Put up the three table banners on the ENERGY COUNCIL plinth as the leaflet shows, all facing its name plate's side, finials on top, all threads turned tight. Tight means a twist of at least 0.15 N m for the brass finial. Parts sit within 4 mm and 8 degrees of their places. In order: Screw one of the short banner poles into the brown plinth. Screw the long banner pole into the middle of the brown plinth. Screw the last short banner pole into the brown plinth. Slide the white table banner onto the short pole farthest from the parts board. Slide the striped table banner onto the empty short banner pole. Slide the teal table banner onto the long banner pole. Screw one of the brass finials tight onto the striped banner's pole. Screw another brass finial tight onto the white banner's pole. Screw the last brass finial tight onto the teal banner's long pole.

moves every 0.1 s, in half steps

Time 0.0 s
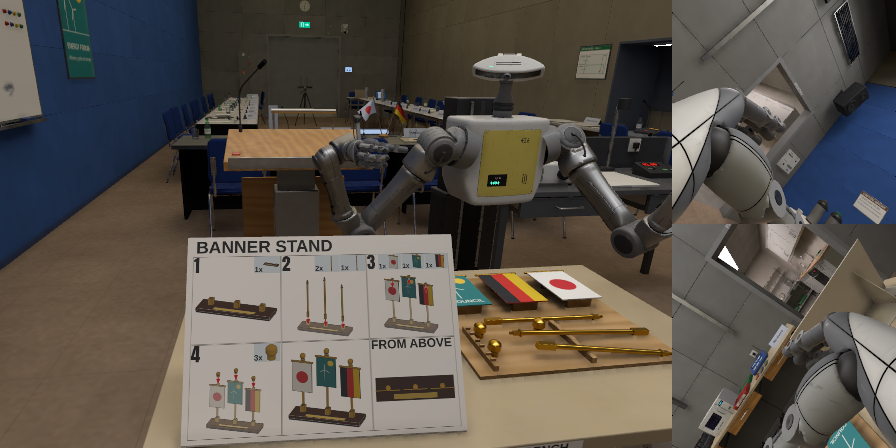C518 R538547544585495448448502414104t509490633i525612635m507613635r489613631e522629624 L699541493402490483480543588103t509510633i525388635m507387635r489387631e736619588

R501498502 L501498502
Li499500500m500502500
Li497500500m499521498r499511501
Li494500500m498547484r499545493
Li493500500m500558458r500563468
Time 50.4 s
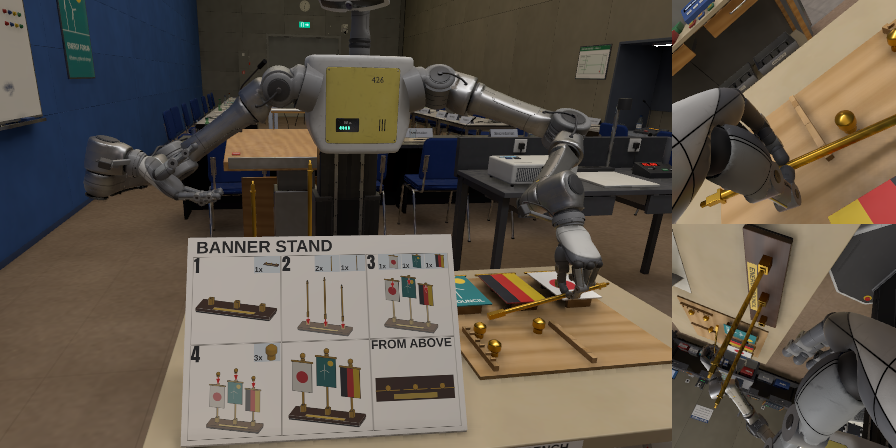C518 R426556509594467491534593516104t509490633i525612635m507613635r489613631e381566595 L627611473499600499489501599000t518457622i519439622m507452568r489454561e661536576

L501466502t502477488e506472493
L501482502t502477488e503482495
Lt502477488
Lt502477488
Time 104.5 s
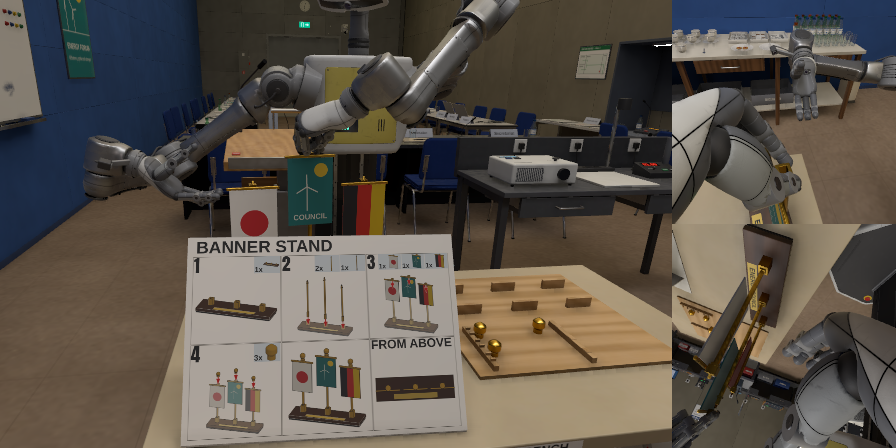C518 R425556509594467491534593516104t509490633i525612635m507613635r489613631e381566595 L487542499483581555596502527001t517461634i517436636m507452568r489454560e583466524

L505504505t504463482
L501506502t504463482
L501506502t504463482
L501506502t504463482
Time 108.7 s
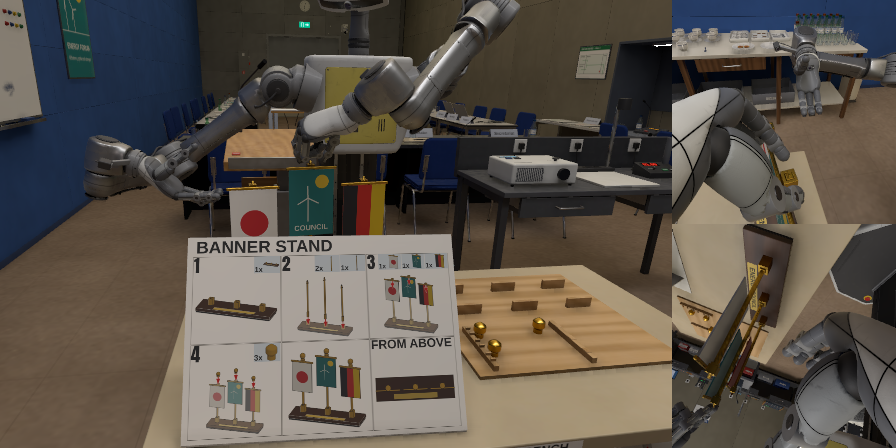C518 R426556509594467491534593516104t509490633i525612635m507613635r489613631e381566595 L488543496483581555596502527016t515472634i516426636m507454578r489457571e583468523

L508458479m500499502
L507466483
L507476489
L505486497
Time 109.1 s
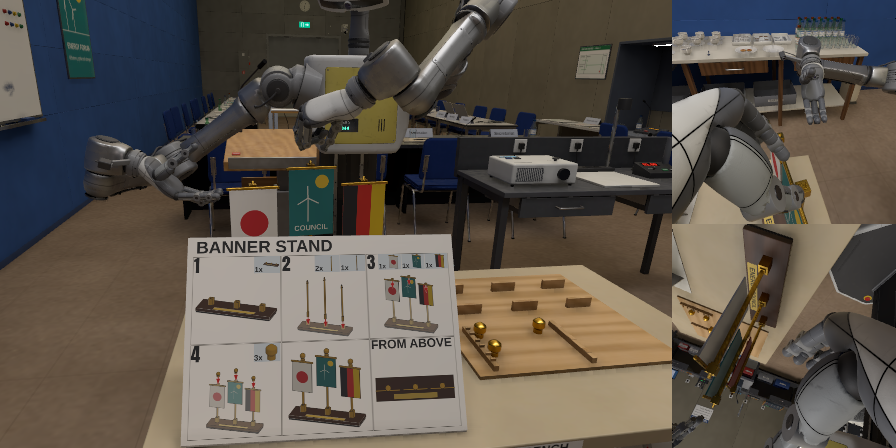C518 R426556509594467491534593516104t509490633i525612635m507613635r489613631e381566595 L489536492483581555596502527016t515472634i516426636m507453580r489457571e582465524

hold
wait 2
Lt500501500i500498500m500500501
Lt498509502i501489502m499501511r500501505
Lt496522502i501477502m498486536r499498528
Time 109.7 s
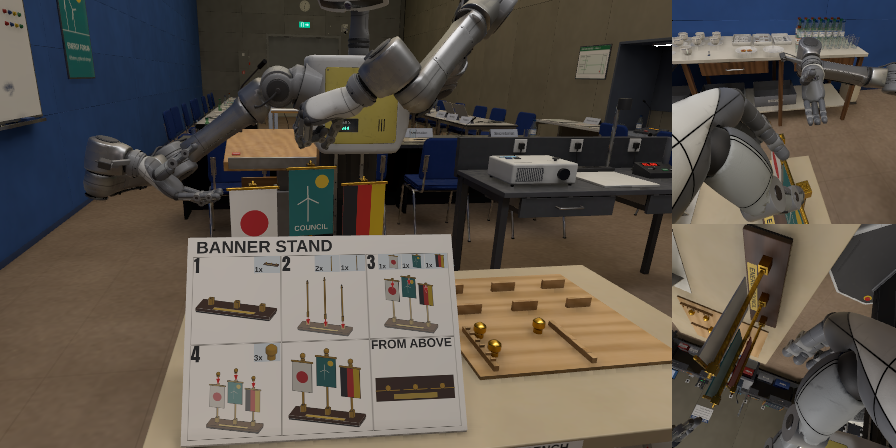C518 R426556509594467491534593516104t509490633i525612635m507613635r489613631e381566595 L489536491483581555596502527020t514474635i517422636m507454583r489457573e582465524

Lt495530500i505472500m497457550r498476552
Lt496528497i506476498m500443541r498438551
Li507485497m501455517r500439530
Lm502476502r501457506
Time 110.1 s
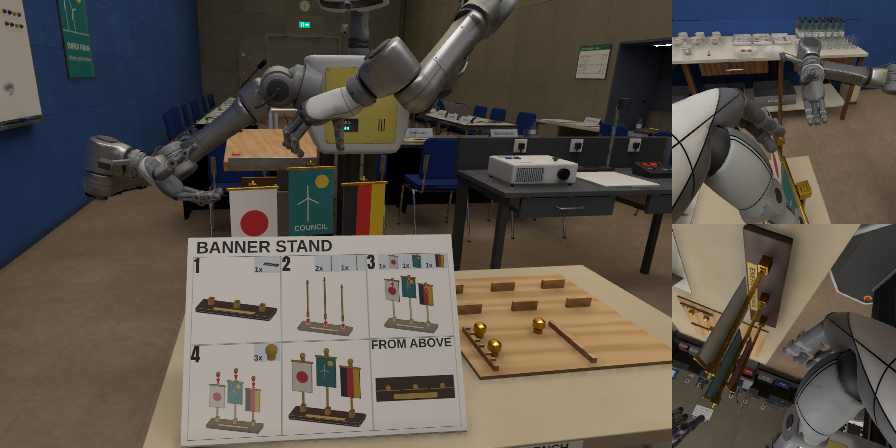C518 R426556509594467491534593516104t509490633i525612635m507613635r489613631e381566595 L489536491483581556596502527096t509507634i523391636m505400636r487405633e582465524

Li502497499m501487499r501482498
hold
hold
L524510496498496499500t501496501i500505501m500504501r500503500
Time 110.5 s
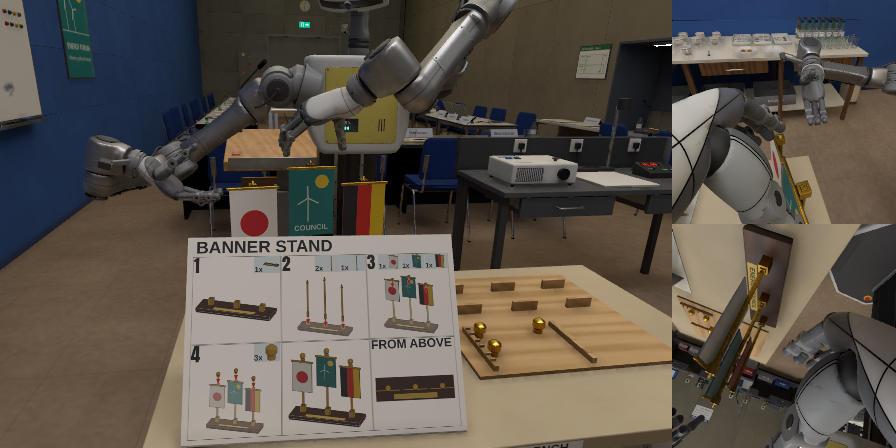C518 R426556509594467491534593516104t509490633i525612635m507613635r489613631e381566595 L489536491483581556596502527103t509510633i525388635m506388635r488387631e582465524

L551524489494490498500t501493501i500508501m500508501r500507500
L581542483490482499500t501491500i500511500m500511500r500510500
L600554482488476499500t502490500i500510500m500511500r500510500
L607560479486474496500t502491500i500510500m500511500r500510500
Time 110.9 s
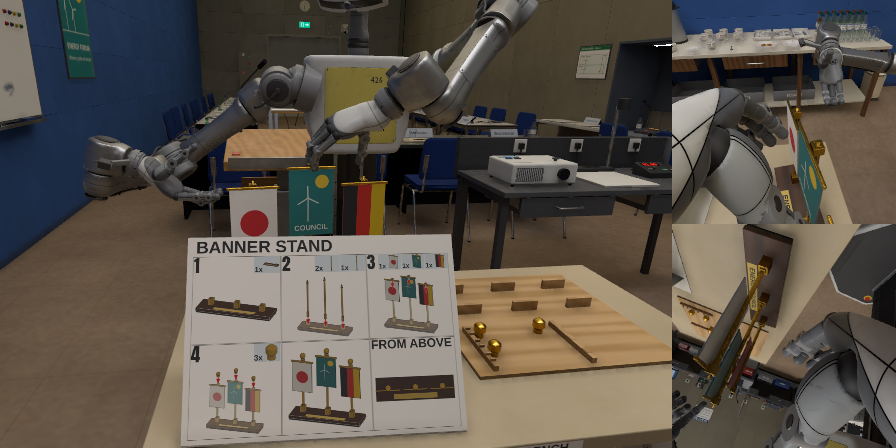C518 R425556509594467491534593516104t509490633i525612635m507613635r489613631e381566595 L501543488478584550593503536086t510501634i525399635m506397635r488396631e596466526

L607562479487476494500t502490500i500510500m500511500r500510500
L603562480489478493500t502490500i500511500m500511500r500511500
L603564480491478494500t502490500i500511500m500511500r500511500
L603564478492478492500t502490500i500510500m500510500r500511500
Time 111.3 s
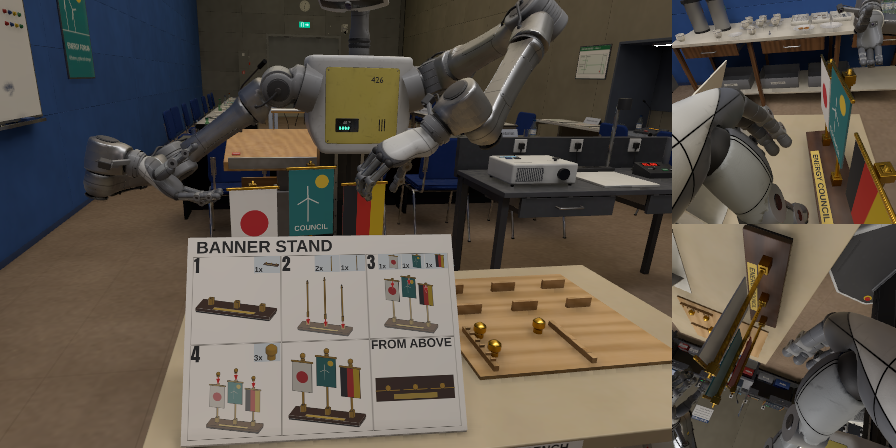C518 R426556509594467491534593516104t509490633i525612635m507613635r489613631e381566595 L523556483474589538586503552060t512489634i525412636m506412636r488410631e614471530

L605564479492478492500t501491500i500505500m500505500r500505500
L605564479492478492500t500497500i500503500m500504500r500505500
L603562480492478492500t500497500
L603562478492478490500i500503500
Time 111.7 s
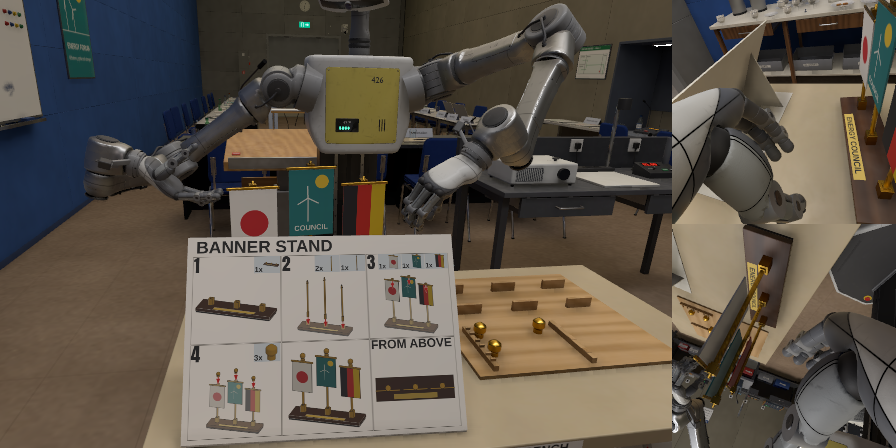C518 R426556509594467491534593516104t509490633i525612635m507613635r489613631e381566595 L548572477473592527575502567044t514480634i525420636m506420636r488419631e627478534

L603562478492478490500t500491499i500506499m500503499
L603564478491478489500t499500500i500501500m500500499
L603562478491476487500t500501500i500498500m500499500
L603562478492474485500
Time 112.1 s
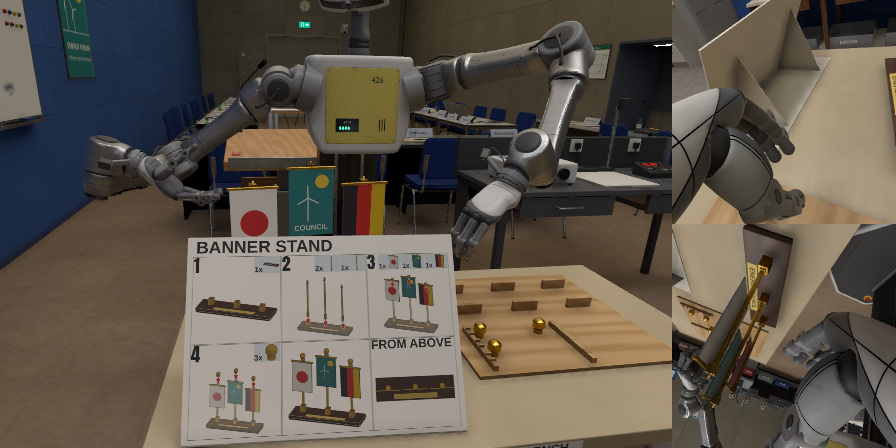C518 R426556509594467491534593516104t509490633i525612635m507613635r489613631e381566595 L570586471477596518562500578039t514477634i525422635m506421635r488420631e637487539

L603560478492474485500
L604560476490470483500
L602558476489468480500
L596554476489466478500
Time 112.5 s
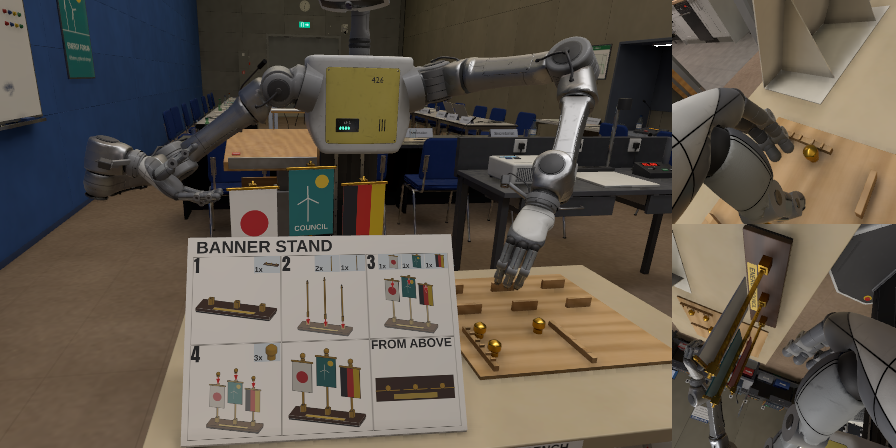C518 R426556509594467491534593516104t509490633i525612635m507613635r489613631e381566595 L592599466486599508545499590041t514478634i525420635m506420635r488420631e643495543

L587546476490466477500
L565532480491470479500
L543518487492480485500
L521506493494490490500
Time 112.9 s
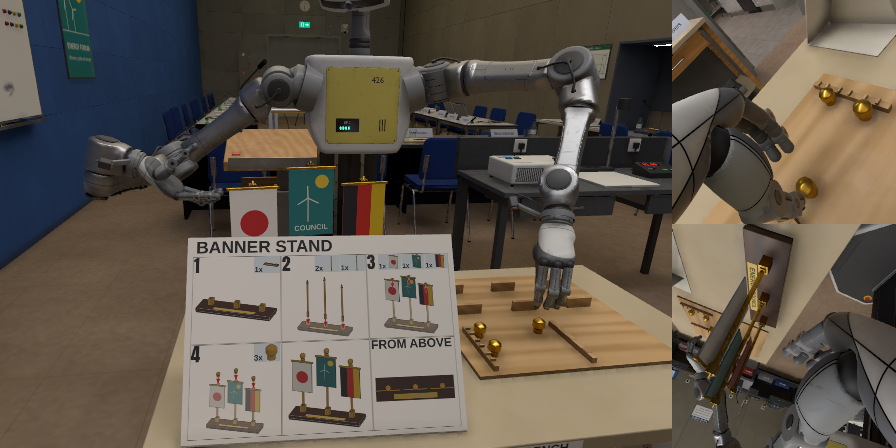C518 R426556509594467491534593516104t509490633i525612635m507613635r489613631e381566595 L607607461498600501525500597041t514478634i525420635m506420635r488420631e645499544

hold
hold
hold
hold
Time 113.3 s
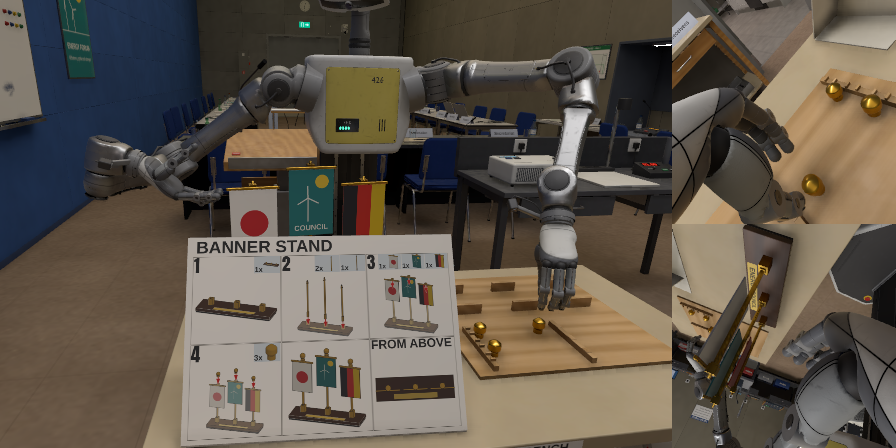C518 R426556509594467491534593516104t509490633i525612635m507613635r489613631e381566595 L608607460501600500524500597041t514478634i525420635m506420635r488420631e644499544

hold
L499500502
hold
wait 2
L501508502499500502500
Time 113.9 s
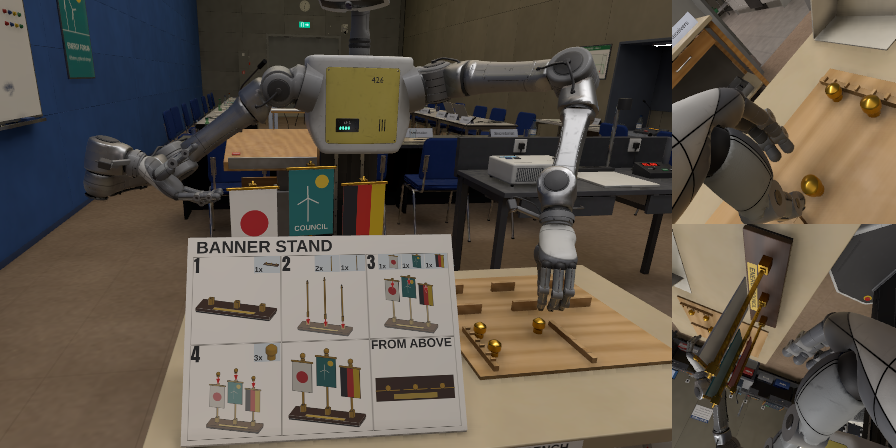C518 R426556509594467491534593516104t509490633i525612635m507613635r489613631e381566595 L607607460501600500524500597041t514478634i525420635m506420635r488420631e644499544

L501520502
L501528502
L501532502
L501536504
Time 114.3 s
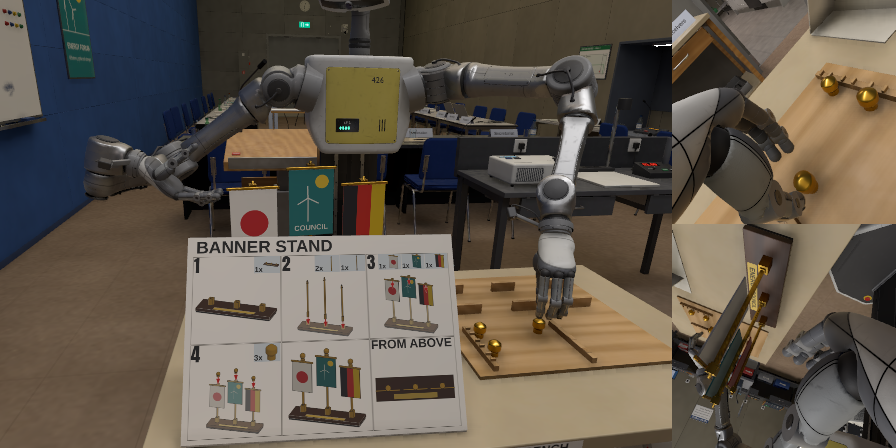C518 R426556509594467491534593516104t509490633i525612635m507613635r489613631e381566595 L607613460500600500524500597041t514478634i525420635m506420635r488420631e645505544

L501538502
L501532502
L501524502
L501514502
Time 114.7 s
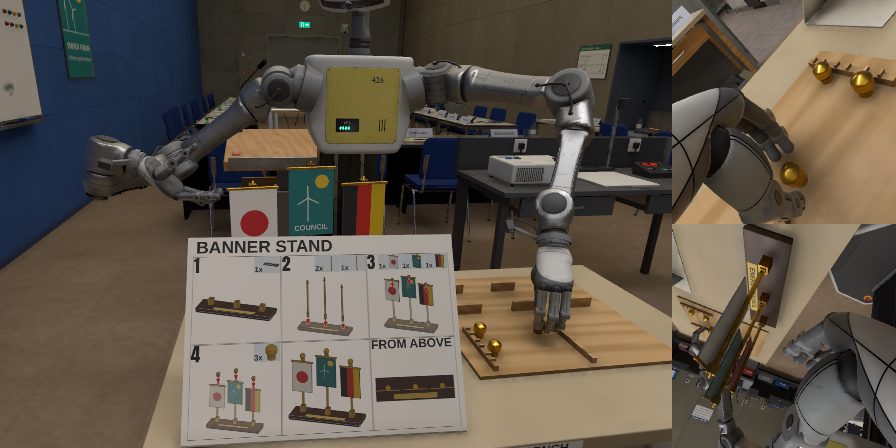C518 R426556509594467491534593516104t509490633i525612635m507613635r489613631e381566595 L607619460500600500524500597041t514478634i525420635m506420635r488420631e644512544

L501508502
hold
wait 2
Lt500497500i500503500m500503500r500503500
Lt501496500i500505500m500505500r500504500
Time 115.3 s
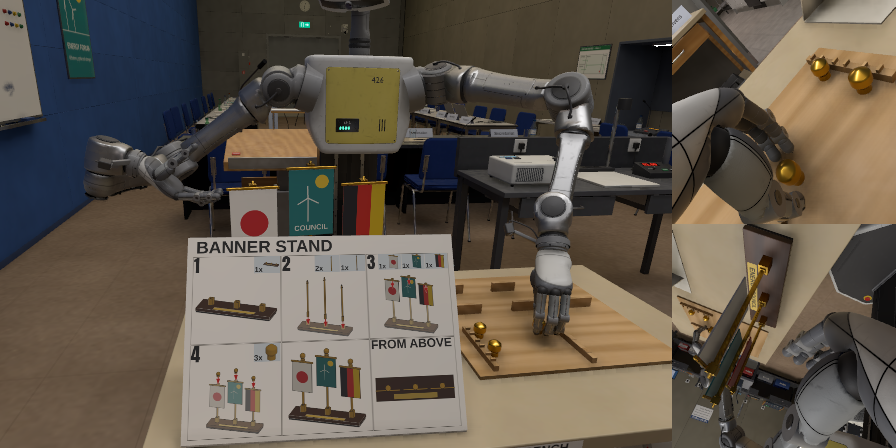C518 R426556509594467491534593516104t509490633i525612635m507613635r489613631e381566595 L607621460500600500524500597040t514477634i525421635m506421635r488421631e645513544

Lt501496500i500505500m500505500r500504500
Lt501496500i500505500m500505500r500504500
Li500505500m500505500r500504500
Lt501497500i500505500m500505500r500504500
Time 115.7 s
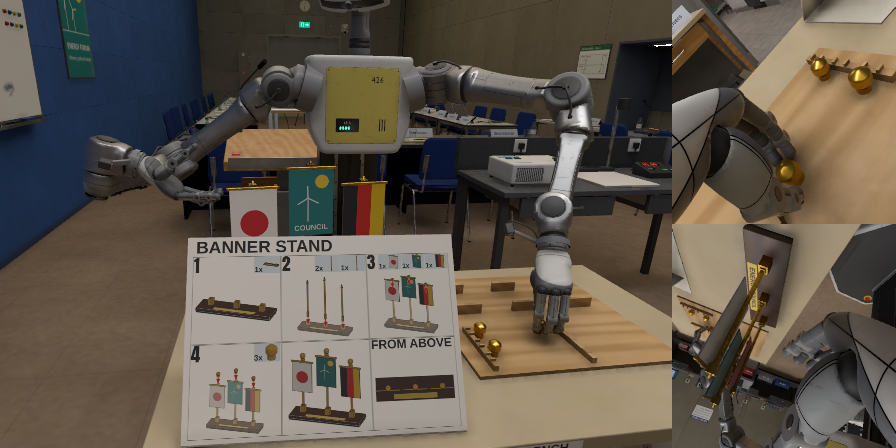C518 R426556509594467491534593516104t509490633i525612635m507613635r489613631e381566595 L607621460500600500524500597028t515472634i525428635m506428635r488426631e645513544

Lt501497500i500505500m500505500r500504500
Lt501497500i500505500m500505500r500504500
Lt501497500i500505500m500505500r500504500
Lt501496500i500505500m500505500r500504500
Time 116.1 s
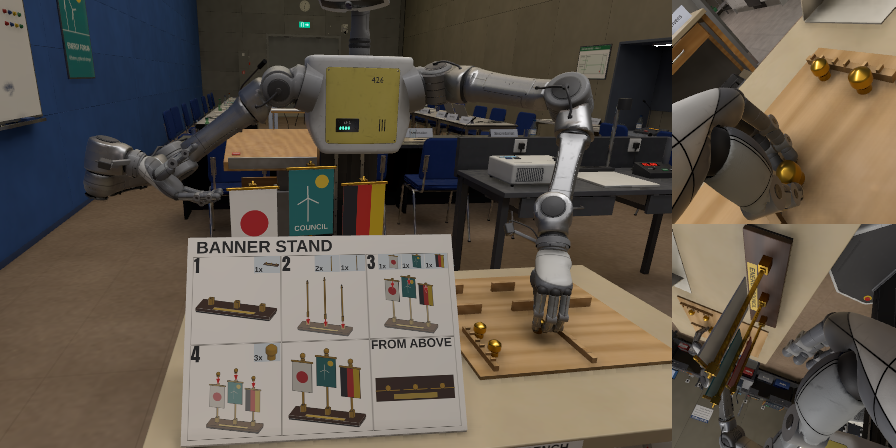C518 R426556509594467491534593516104t509490633i525612635m507613635r489613631e381566595 L607621460500600500524500597020t515470634i525433636m506434636r488431631e645513544

Lt500497499i500502499m500501499r500505500
Lt501489497i499505498m500502498r500507500
Lt502481494i498509496m500504497
Lt502479494i498511496m500506498
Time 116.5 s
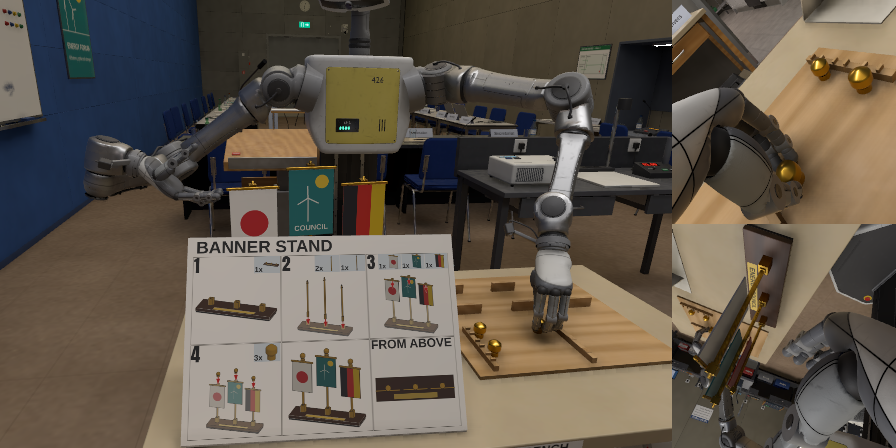C518 R426556509594467491534593516104t509490633i525612635m507613635r489613631e381566595 L607621460500600500524500597017t516468634i525434635m506434635r488438631e645513544

L501494502t501481494i498512496m500507498
L501488502t501481494
L501482502t501482494
L501478502t501482494i499513496
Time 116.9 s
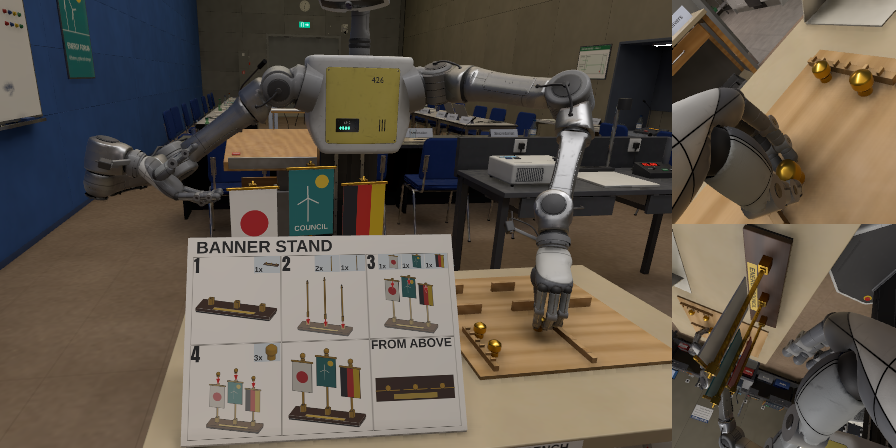C518 R426556509594467491534593516104t509490633i525612635m507613635r489613631e381566595 L607619460500600500524500597016t516467634i525434635m506434635r488439631e645512544

L499470502t501482494
L501462502t501482494m500507497
L502460501t501482494
L501466502t501482494
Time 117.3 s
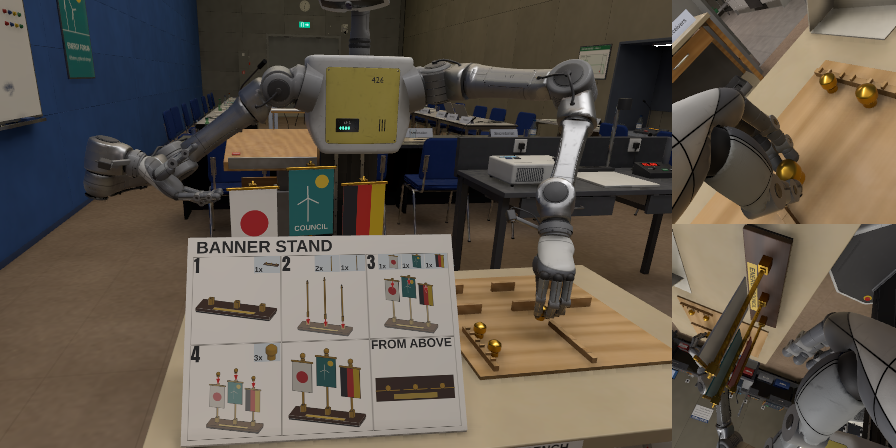C518 R426556509594467491534593516104t509490633i525612635m507613635r489613631e381566595 L607612460500600499524501597016t516467634i526435636m507434635r488439631e645505544

L501478502t501482494
L501490502t501482494
Lt501482494
Lt501482494
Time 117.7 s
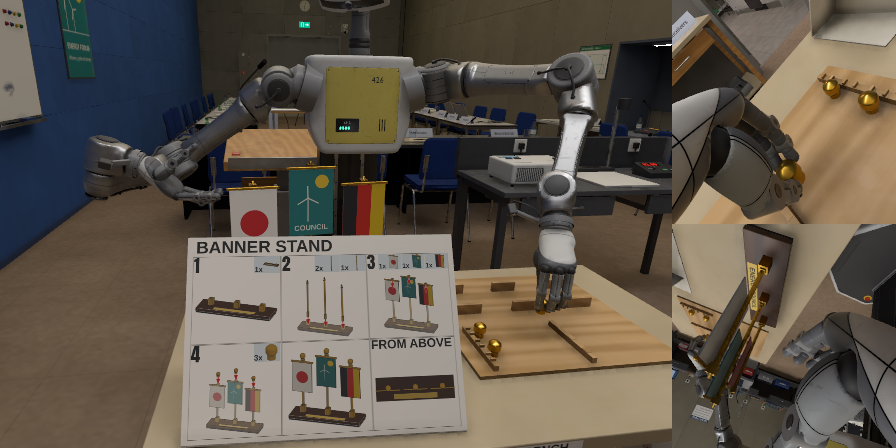C518 R426556509594467491534593516104t509490633i525612635m507613635r489613631e381566595 L607610460500600500524500597016t516467633i526435636m507434635r488439631e645502544

Lt501482494
L494486507499504502500t501482494
L480466511500508506500t501482494
L462444519502516509500t501482494
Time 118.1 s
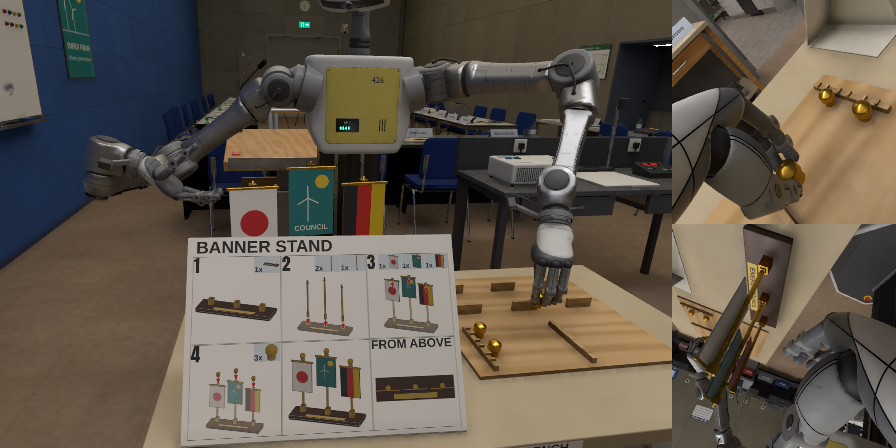C518 R426556509594467491534593516104t509490633i525612635m507613635r489613631e381566595 L604605462497600500528501596016t516467633i526435636m507434635r488439631e646500545

L440430529501522511500t501482494
L424424537501526511500t501482494
L419424540501524511500t501482494
L416428542500522508500t501482494
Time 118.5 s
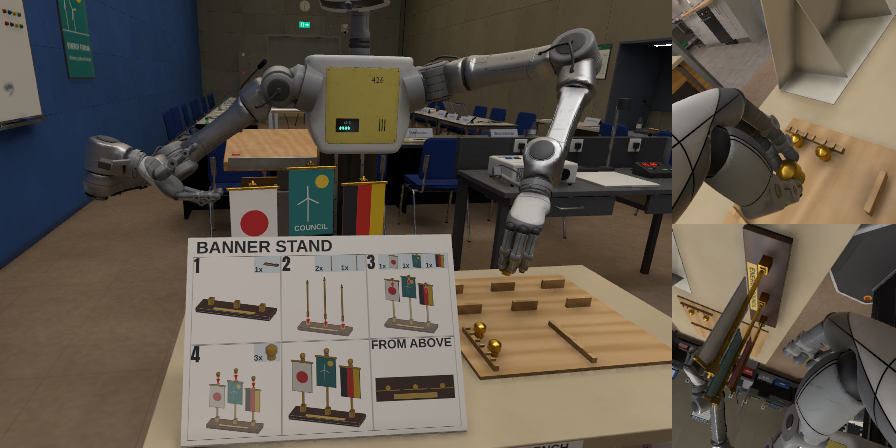C518 R426556509594467491535593516104t509490633i525612635m507613635r489613631e381566595 L588590469490600501544503590016t516467633i526435636m507434635r488439631e646489547

L414430541500520506500t501482494
L414430543501518504500t501482494
L414432543501518502500t501482494
L411432544499518502500t501482494
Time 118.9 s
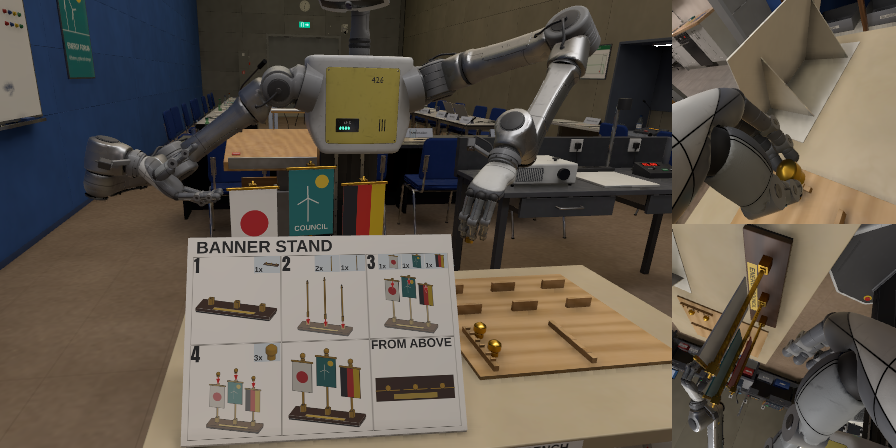C518 R426556509594467491535593516104t509490633i525612635m507613635r489613631e381566595 L569576477488599502555505583016t516467633i526435636m507434635r488439631e641477547

L409434546498518501500t501482494
L411436546498516499500t501482494e449436488
L413438547499516498500t501482494
L410438548499518498500t501482494
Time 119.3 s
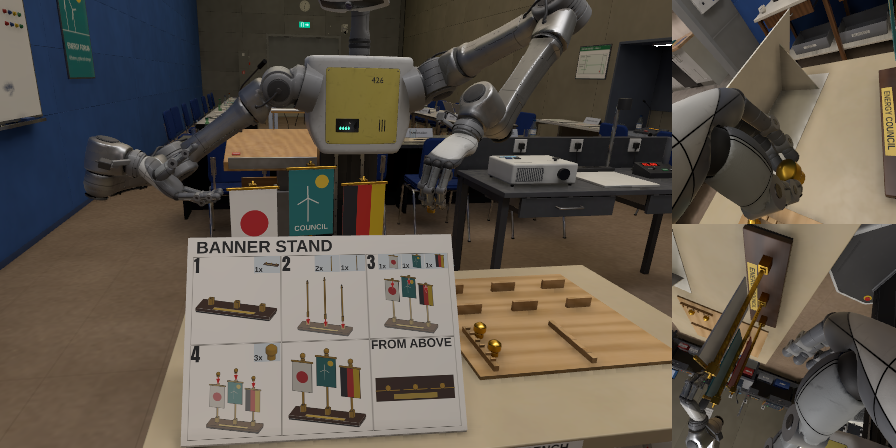C518 R426556509594467491535593516104t509490633i525612635m507613635r489613631e381566595 L550563487490599501565506576016t516467633i526435636m507434635r488439631e632463545

L408440550499518498500t501482494
L409442552499520496500t501482494
L409444554498520493500t501482494
L410452556496520491500t501482494
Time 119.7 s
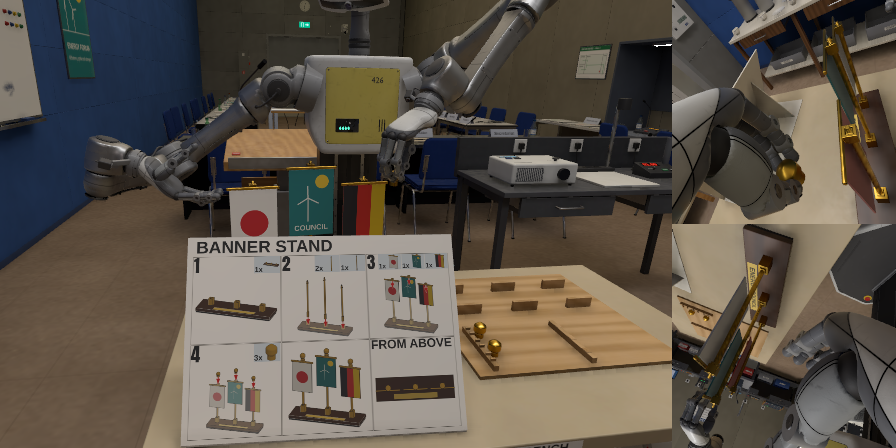C518 R426556509594467491534593516104t509490633i525612635m507613635r489613631e381566595 L530551497494600501575504566016t516467633i526435636m507434635r488439631e617449544

L416460558497520489500t501482494
L432474552498514491500t501482495
L456488542499508496500t501482495
L478498527t501482494
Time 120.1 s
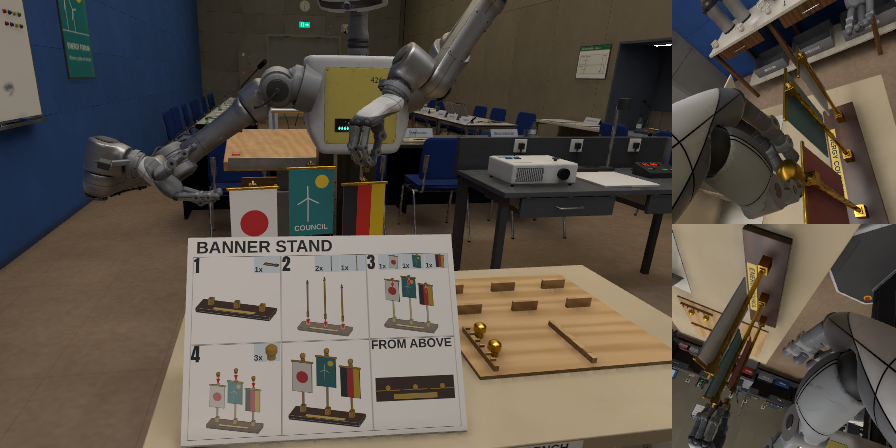C518 R425556509594466491535592516104t509490633i525612635m507613635r489613631e381566594 L517547506500600500581500559016t516467634i526435636m507434635r488439631e601439545

Lt501482494
Lt501482494
L501498502t501482494
Lt501482494
